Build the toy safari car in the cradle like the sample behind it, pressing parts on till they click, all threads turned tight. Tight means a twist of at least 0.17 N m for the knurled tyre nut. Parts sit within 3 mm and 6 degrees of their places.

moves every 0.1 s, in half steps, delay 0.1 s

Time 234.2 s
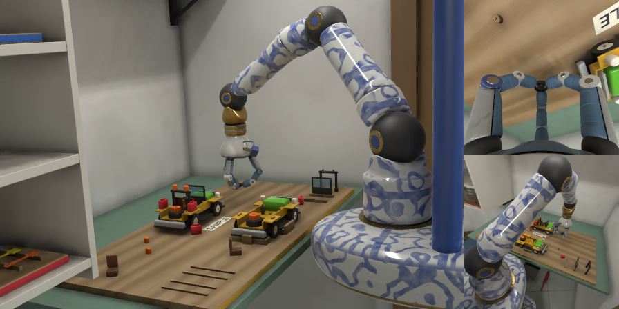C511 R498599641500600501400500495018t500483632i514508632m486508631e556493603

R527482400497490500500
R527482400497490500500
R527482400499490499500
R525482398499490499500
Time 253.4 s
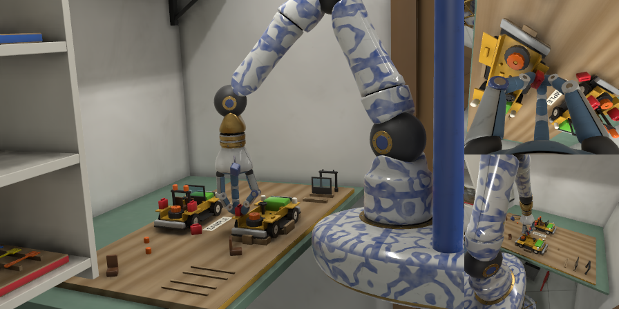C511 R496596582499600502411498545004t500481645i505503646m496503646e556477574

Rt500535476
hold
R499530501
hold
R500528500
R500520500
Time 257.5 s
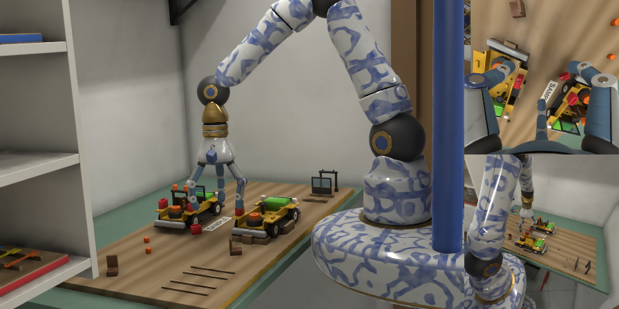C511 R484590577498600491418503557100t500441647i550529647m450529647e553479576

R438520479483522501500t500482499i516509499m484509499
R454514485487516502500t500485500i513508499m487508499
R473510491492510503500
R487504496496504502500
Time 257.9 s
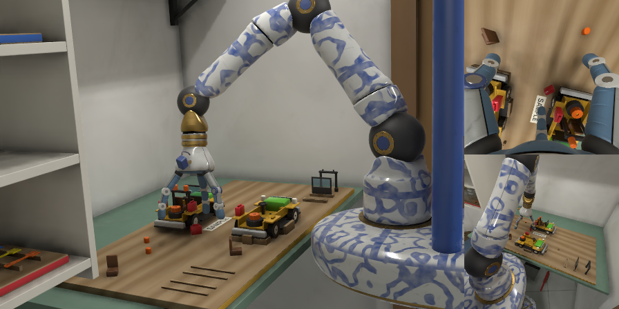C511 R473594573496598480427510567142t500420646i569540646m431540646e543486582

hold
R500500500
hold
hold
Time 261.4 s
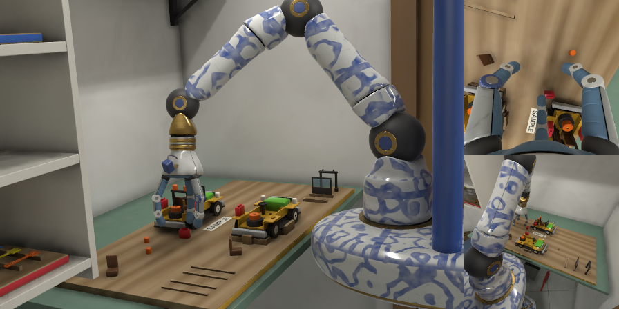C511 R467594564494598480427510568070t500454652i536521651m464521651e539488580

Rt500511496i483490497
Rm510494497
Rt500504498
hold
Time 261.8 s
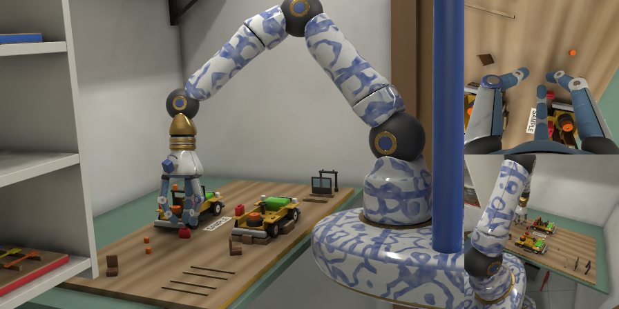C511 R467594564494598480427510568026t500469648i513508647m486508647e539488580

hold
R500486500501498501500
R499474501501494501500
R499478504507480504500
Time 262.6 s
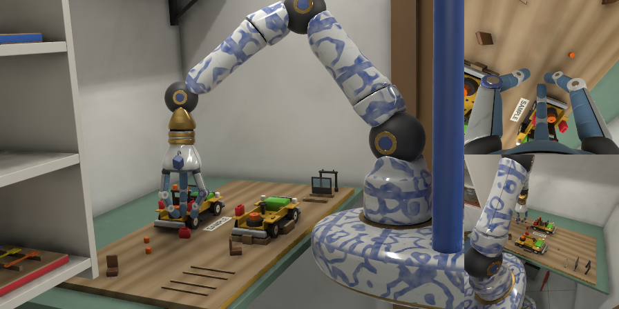C511 R466591566494599488410499543022t500470647i512507647m488507646e540487579

R498514514524432503500
R498512514523432502500e492508503
R499512513520432499500
R498512514521434498500
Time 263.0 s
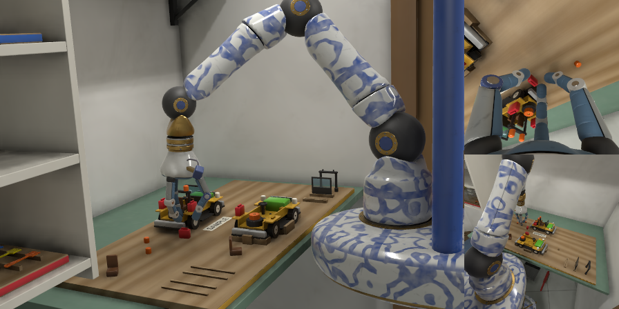C511 R466594569494600501400494493022t500470647i512507647m488507646e538488579

R496512513522434496500
R496512513522434493500
R499514513522432491500
R499514513522434488500
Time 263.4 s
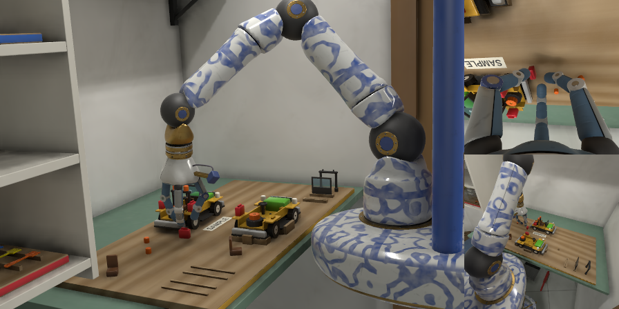C511 R465597572494599514415502447022t500470647i512507647m488507646e536490579

R499512513522434485500
R496512513519438485500
R499512513518446487500
R500508508514460488500
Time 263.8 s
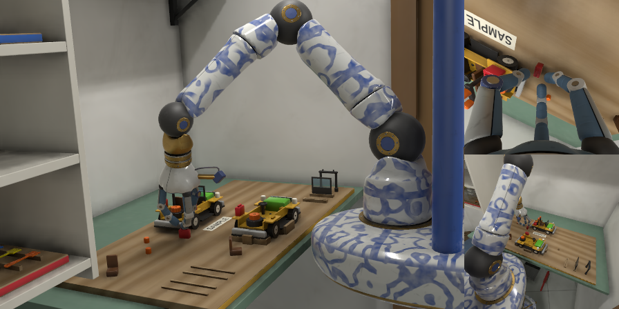C511 R464600575494596526450519416022t500470647i512507647m488507646e532492578

R499504504510476493500
R499502501504488496500
Re499502507
hold
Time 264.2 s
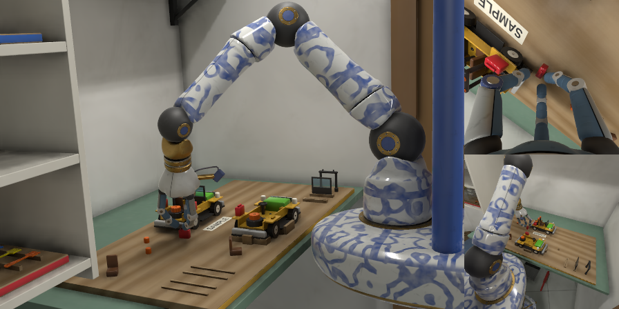C511 R464600576494595531465527410022t500470647i512507647m488507646e531493578

hold
hold
R500506500
R500512500500498500500
R500522497
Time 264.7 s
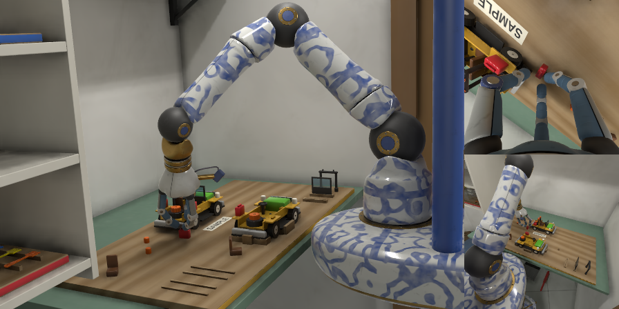C511 R464601576494595531465527410022t500470647i512507647m488507646e530493579

R500526497
R500524500
R500518500
hold
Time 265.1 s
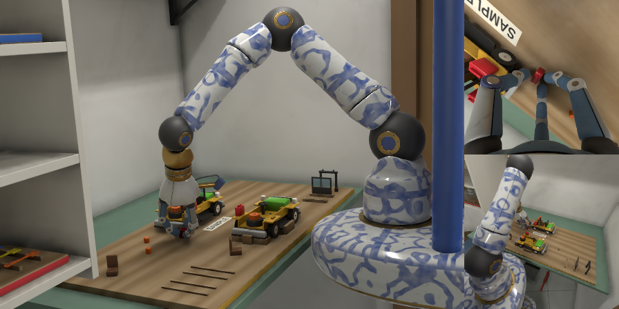C511 R464606576494595530466527410022t500470647i512507647m488507646e528496579

hold
R500500500i500501500
hold
Rt500503500i497499500m502499500
Rt500505500i496498500m504498500
Rt500505500i496498500
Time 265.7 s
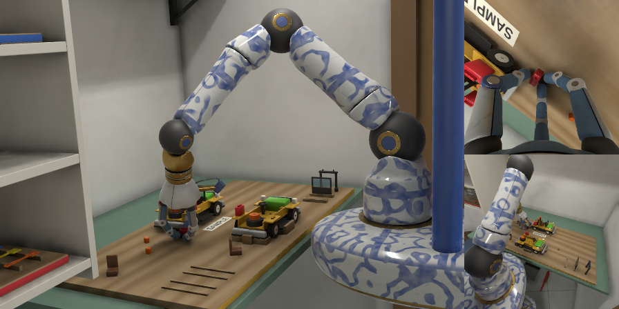C511 R464607576494595530466527410020t500471647i511506647m489506646e527496579

Rt500505500i495497500m504498500
Rt500505500i495498500m504497500
Rt500505500i496498500m504497500
Rt500503499i496498498m503498498
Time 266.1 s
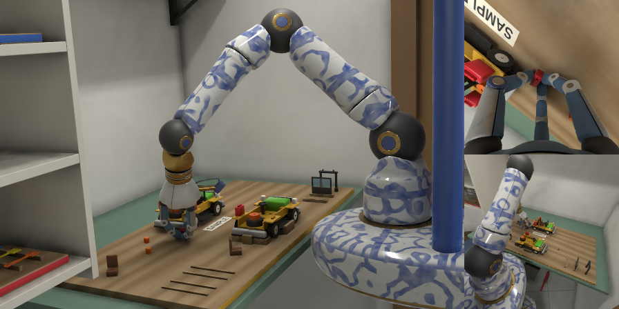C511 R464607576494595530466527410011t500477647i507504647m493504647e527496579

Rt500509496i489493492m511494493
Rt500514493i482489486m517490487
Rt500516492i480488484m519489485
Rt500516493i480488485m520489486
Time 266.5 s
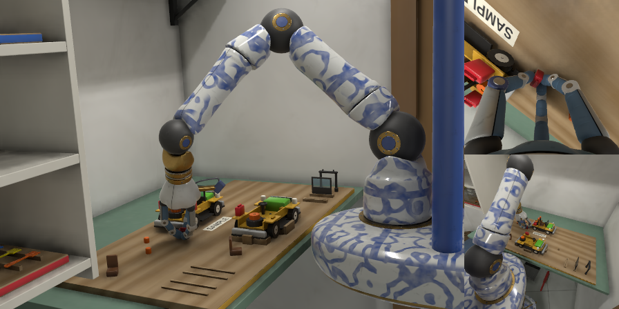C511 R464607576494595530466527410007t500479646i505503646m494503646e527496579

hold
hold
R500486500
R503470500499502501500
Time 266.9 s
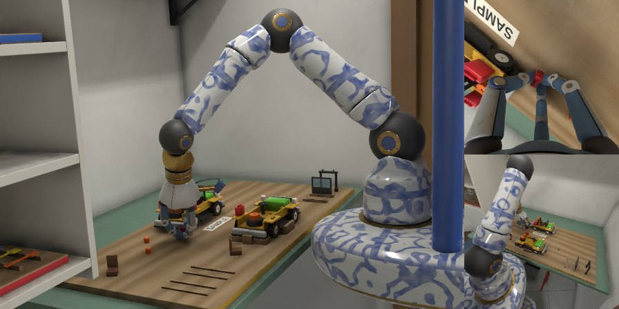C511 R464607576494595530466527410006t500479646i505503646m494503646e527496579

R517452499496514502500
R532442497493530502500
R548448498490548502500
R561462496489560503500
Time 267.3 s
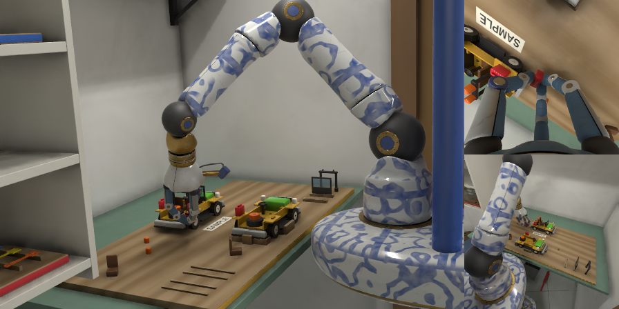C511 R469597576497596528453523415006t500479646i505503646m494503646e533491578

R568470494489568500500
R569470496490570499500e543472491
R569470496493570496500e542474490
R569470496496570496500e542474484
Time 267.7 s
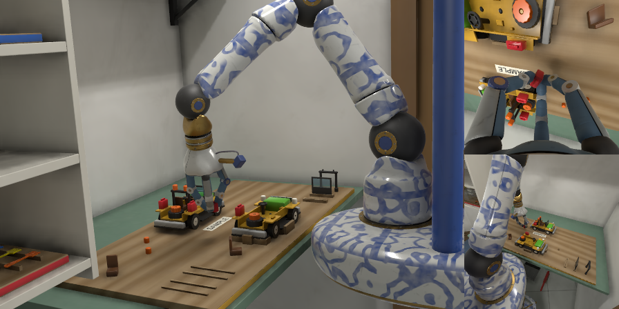C511 R483590575507598520418517445006t500479646i505503646m494503646e543483575

R571470494497572494500
R571470494498572493500
R569470496500570492500
R568470494501570490500
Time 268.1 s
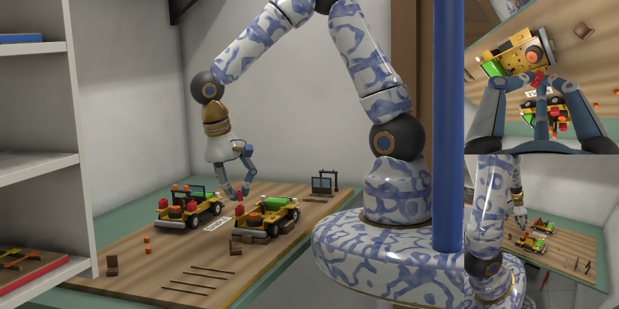C511 R498584573518598511402519492006t500479646i505503646m494503646e553478571

R568476494504570487500
R564490496504566487500
R549526496504550490500
R531560499504532493500
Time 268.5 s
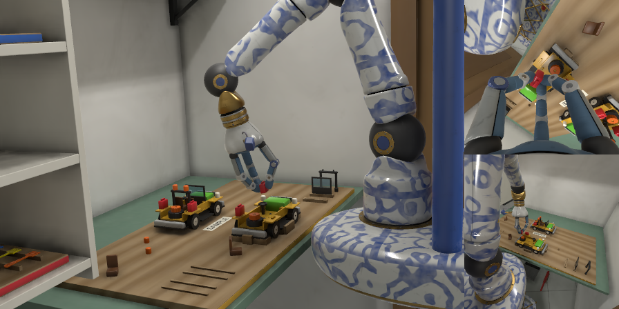C511 R511581572528596502411525538006t500479646i505503646m494503646e560474566

R514562499503514494500
R503542500
R501520499500500500500
R500506500
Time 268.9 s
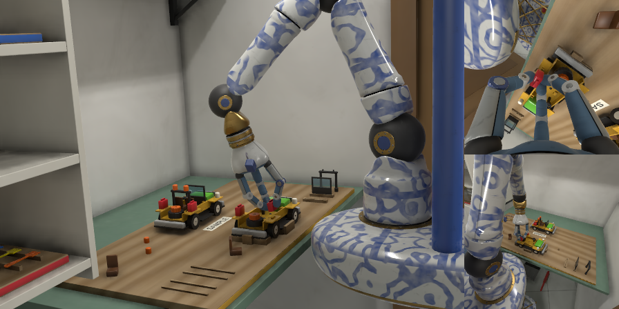C511 R514592572531595501416527547006t500479646i505503646m494503646e555477570

hold
hold
hold
R501500499503500506500
R501502499506500511500
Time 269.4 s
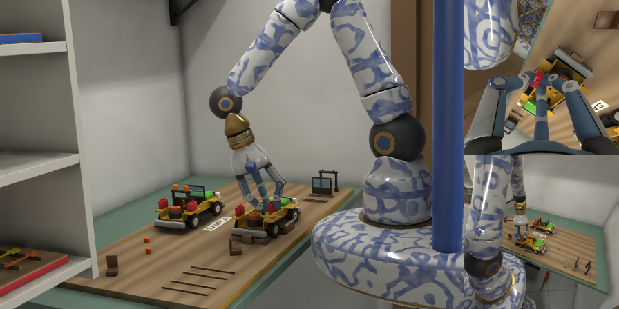C511 R514592572531595501416527547006t500479646i505503646m494503646e554477570

R503504497508500515500
R503504497509500517500
R503504497509502517500
R503506497509502517500
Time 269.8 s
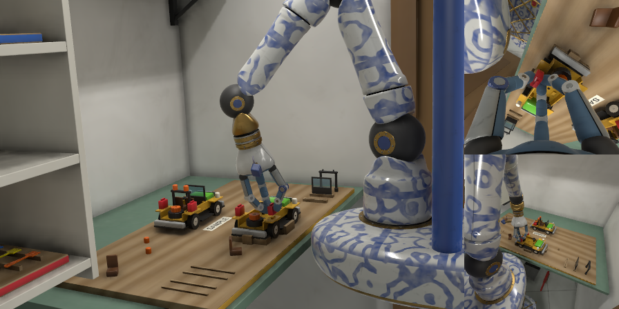C511 R514593572520598507414515548006t500479646i505503646m494503646e558474566

R503510500505500513500
R501512499
R500508500
R500504500
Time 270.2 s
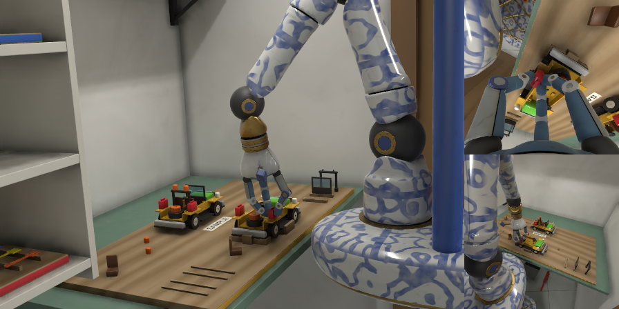C511 R515595571513599509413507549006t500479646i505503646m494503646e561473563

hold
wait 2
Rt500513495i483490488m516491489
Rt500511496i485491490m514492491
Rt500510496i486492491m513493492
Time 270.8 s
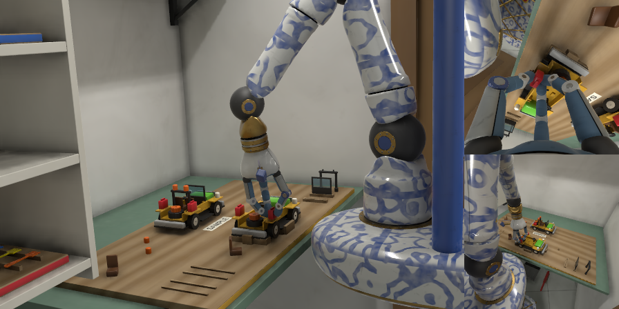C511 R515595571513599509413507549006t500479646i505503646m494503646e561473563

Rt500509496i487493492m512493492
Ri488493493m511494493
Rt500508497
Rt500496499i502501500m498502500
Rt500497499
Rt500497499m498502500
Rt500496500i502501500m498502501
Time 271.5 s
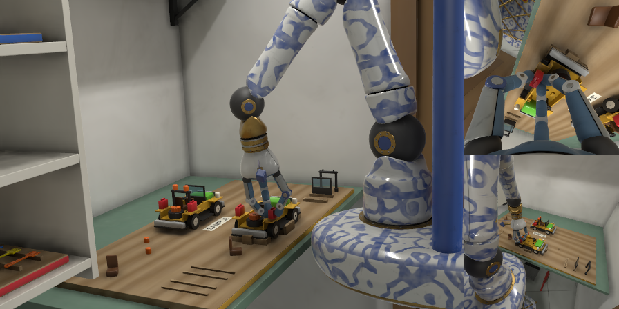C511 R515595571513599509413507549011t500476645i507504647m492504646e561473563

Rt500495501i502501500
Ri502501500m498501500
Ri502501500m499500500
hold
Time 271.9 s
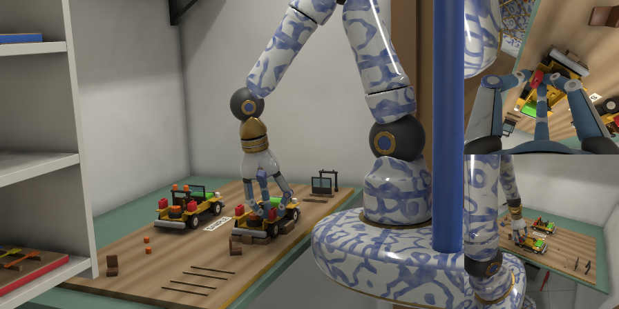C511 R515595571513599509413507549018t500471646i509505646m490506647e561473563

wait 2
R500500500498500496500t500499500
R499500501495500490500
R499500501494500489500
R499500501492500488500
